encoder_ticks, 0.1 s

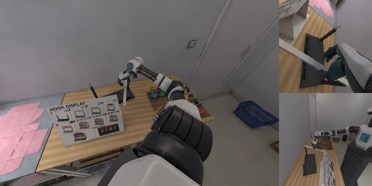R joints 12 63 94 79 -69 -36, 468 -488 224, 8 -9 -99, 80 60 1, 31, tips 15 24 125, 24 70 125, 6 70 125, -10 40 66, -21 39 59. Torso joints 449. Base. Head -56 46. Camera 36 -73 732, 39 -57 -72, -82 -57 0
2182,2760,3121,2946,1267,1637,31,15,24,125,24,70,125,6,70,125,-10,40,66,-21,39,59,449,0,0,2048,1416,2571

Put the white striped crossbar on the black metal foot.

2174,2732,3108,2917,1273,1619,31,15,24,125,24,70,125,6,70,125,-10,40,66,-21,39,60,449,0,0,2048,1417,2570
